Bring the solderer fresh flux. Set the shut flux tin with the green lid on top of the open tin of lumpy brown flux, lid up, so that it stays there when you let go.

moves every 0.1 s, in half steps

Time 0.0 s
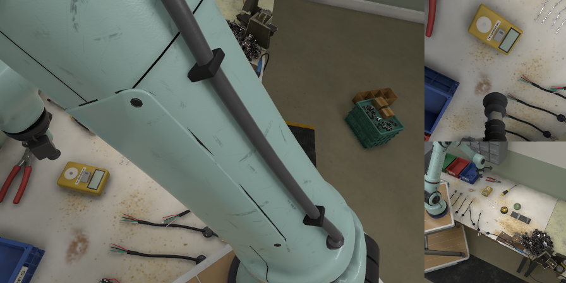C559 R430629318500600500583500555040e479507282

R504500500
R509504513
R517510532
R525516552
R532520567
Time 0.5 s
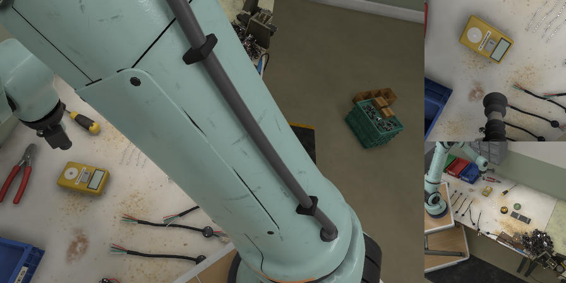C559 R433631325500600500583500555040e479508287

R537524580
R539528586
R536528588
R536528588
R534528587
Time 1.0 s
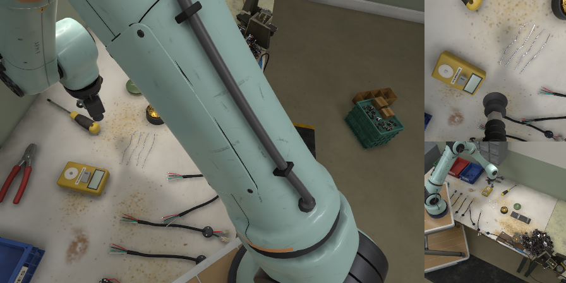C559 R444639351500600500583500555040e479515303

R532530587
R530532587
R530532589
R528534591
R524536590
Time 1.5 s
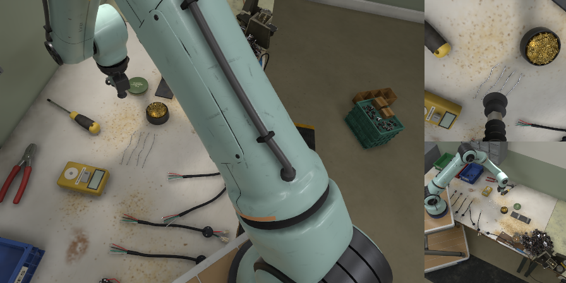C559 R450647374500600500583500555040e482526321

R518536588
R514538588
R510540589
R506542589
R499542582
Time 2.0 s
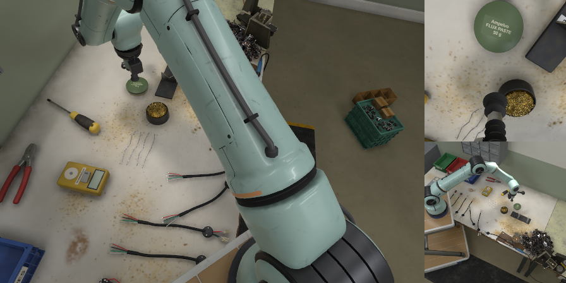C559 R453659401501600499583500555040e484544337

R491540574
R489534559
R488528543
R492518525
R497508510
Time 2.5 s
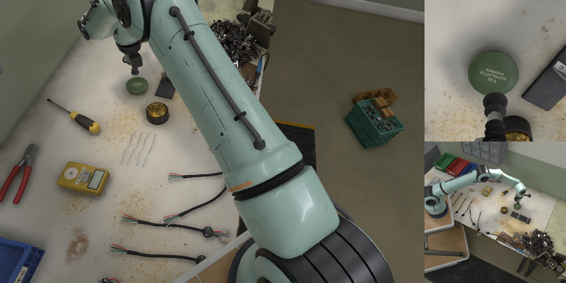C559 R450667414500600500583500555040e484561345

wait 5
R504500498
hold
hold
R502504498
R500524498
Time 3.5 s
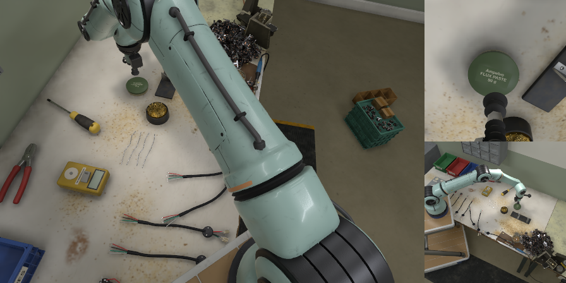C559 R450667414500600500583500555040e484561345

R500546496500500502500
R500556496
R500550498502500502460
R502540498
R504526498500500500500
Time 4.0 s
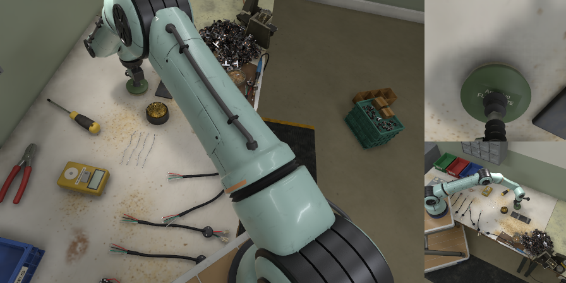C559 R450680413499600500583500555000e483571347

R504512500
R502504500
hold
hold
R502504498
hold
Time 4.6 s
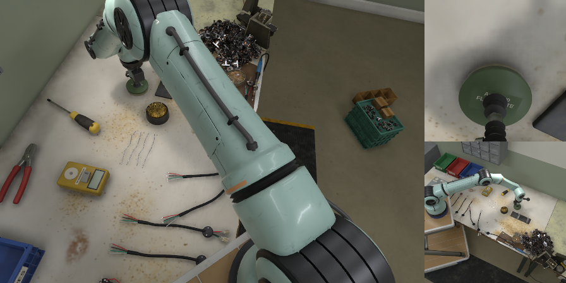C559 R450681413500600500583500555000e482572347

hold
R502488498
R504472498
R508450501
R514436503
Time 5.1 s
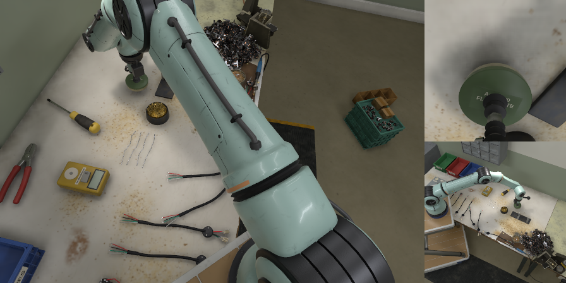C559 R450675413499600500583500555000e483567347

R522440504
R524454502
R516474501
R506492501500500498500
hold
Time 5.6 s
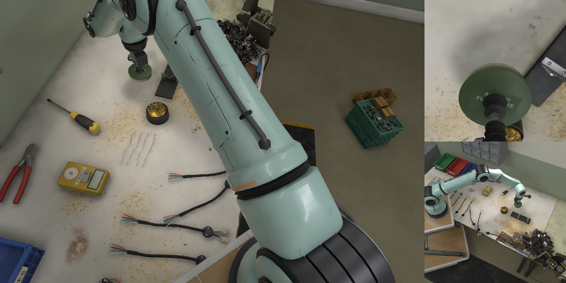C559 R454665414500600500583500555000e486558346

hold
hold
hold
R520486502500502500500
R538472505500504502500
R559464509500506502500
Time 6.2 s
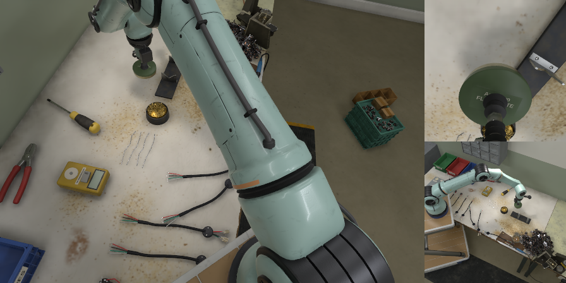C559 R459661415500600500584500554000e488555346

R575466511498506500500
R585472514498506500500
R593482514500508500500
R597490515500508500500
R597496515500508500500
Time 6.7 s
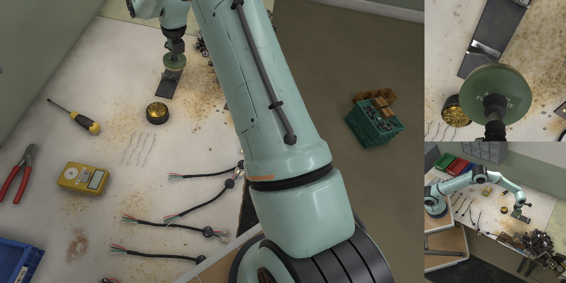C559 R484655419500600500588500548000e501546348

R597506515500508500500
R595512516500508500500
R587516516500508500500
R577520513500506500500
R561520509500506500500
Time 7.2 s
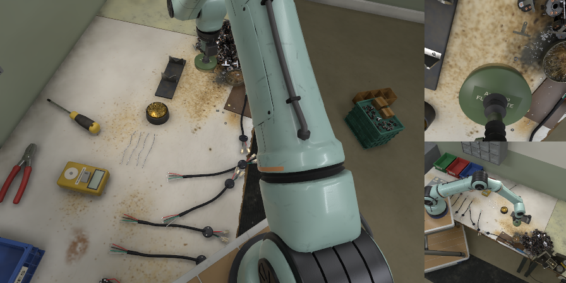C559 R505658423500600500591500542000e513547353

R543518508
R524510504
R510504501
hold
hold
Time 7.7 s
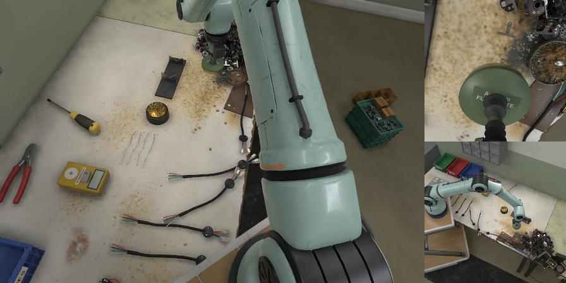C559 R511661424500600500592500540000e516549354

R522500506500500498500
R545502514499500494500
R566506520497500492500
R574512523497500490500
R571526518495500490500
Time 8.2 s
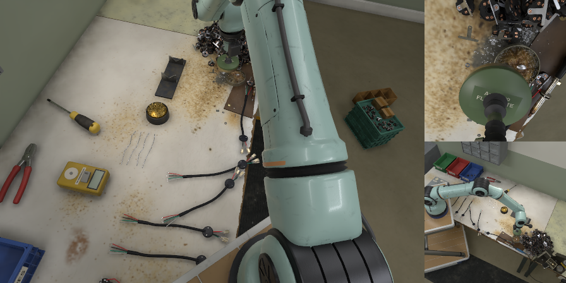C559 R526663429507600497591495540000e521553357

R557538515497500492500
R536542507499500494500
R520538502
R510532499
R506524499
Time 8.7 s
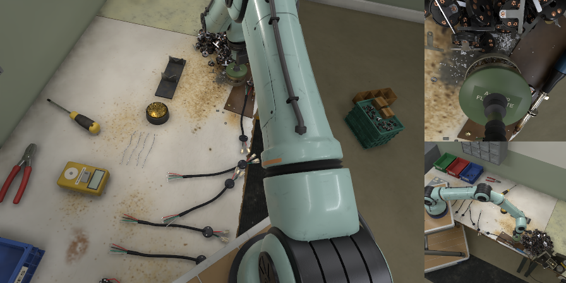C559 R532673430511599496591492540000e523562360

R502518498
R502512498
hold
hold
R502502500
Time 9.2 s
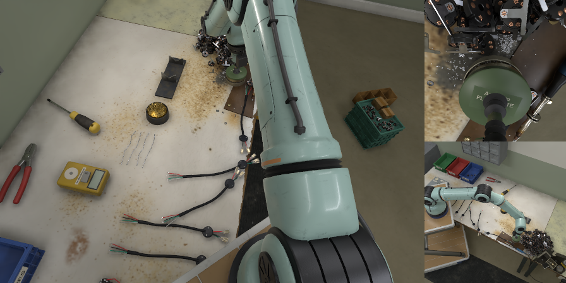C559 R533675430511599496591492540000e523564361

hold
hold
R502502500500500500530
hold
hold
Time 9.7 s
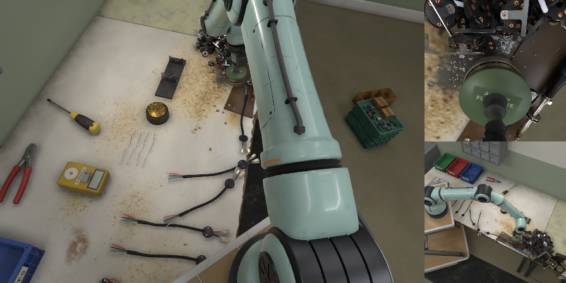C559 R532675430511599496591492540040e523564361

R502502498
hold
R502498498
R502496500
hold
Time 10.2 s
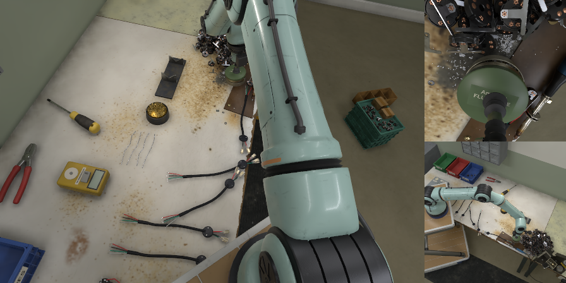C559 R532674430511599496591492540040e523564361

R502498500
R502496500
R502494498
R500486498
R500474500500500502500
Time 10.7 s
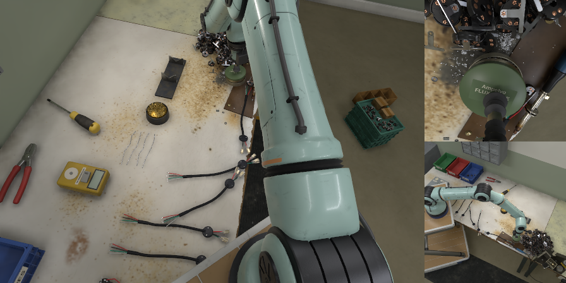C559 R532671430511599496591492540040e523562360

R500458500501500506500
R502446500503500510500
R504444500505500510500
R502448500505500512500
R502460498503500510500
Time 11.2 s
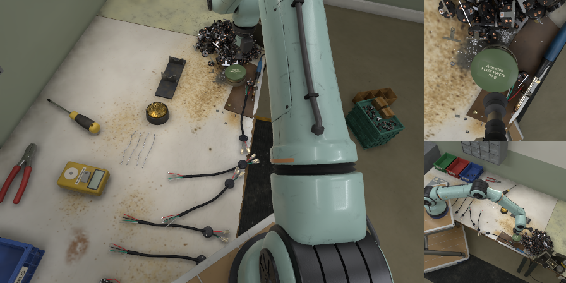C559 R532658430502600499592498540040e528550357

R504474498501500506500
R502488500
R502498500
hold
hold
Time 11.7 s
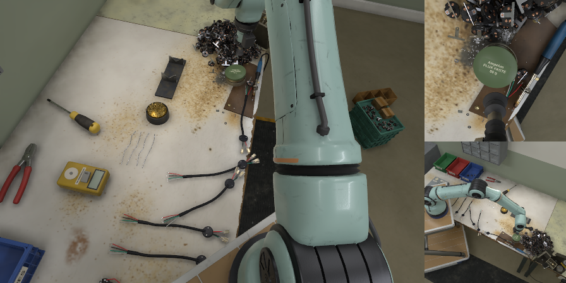C559 R532654430500600500592500540040e529547356

hold
hold
hold
R504502500
hold
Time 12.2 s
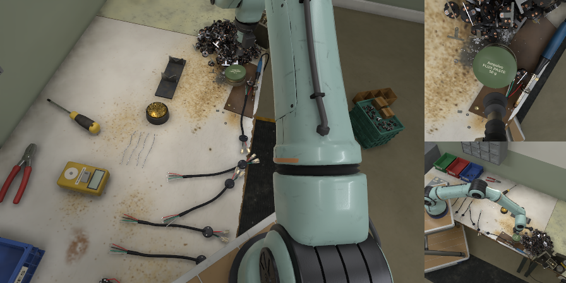C559 R532655430500600500592500540040e529548356

hold
hold
hold
hold
hold
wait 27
done
